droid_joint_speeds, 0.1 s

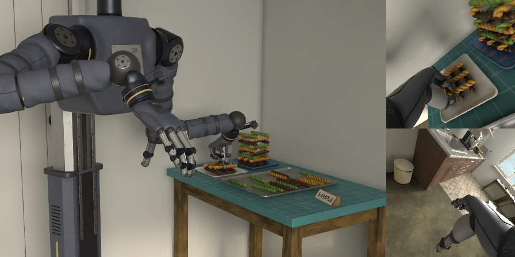R joints 37 69 -36 125 -129 76 -133, 490 -307 284, 0 0 -100, 100 0 0, 96, tips 15 -12 123, 21 106 124, 4 106 125, -13 107 122, -28 104 102. L joints -21 16 62 94 -11 -102 94, 40 650 39, 0 0 -100, 92 -39 0, 3, tips 15 -34 124, 16 -58 125, 7 -45 63, -10 -43 56, -22 -41 51. Torso joints 791. Base. Camera 1151 -1181 541, -56 81 -16, 82 57 0

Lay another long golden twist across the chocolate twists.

[0.00, 0.00, 0.00, 0.01, 0.00, 0.01, 0.01, 0.00, 0.000, 0.000, 0.000, 0.000, 0.000, 0.000, 0.000, 0.000, 0.000, 0.000, 0.000, 0.000, 0.000, 0.000, 0.000, 0.00, 0.00, 0.00, -0.03, 0.00, 0.03, 0.00, 1.00, -0.001, 0.046, 0.010, -0.005, -0.040, 0.010, 0.000, 0.000, 0.000, 0.000, 0.000, 0.000, 0.000, 0.000, 0.000, 0.000, 0.000, 0.000, 0.00]
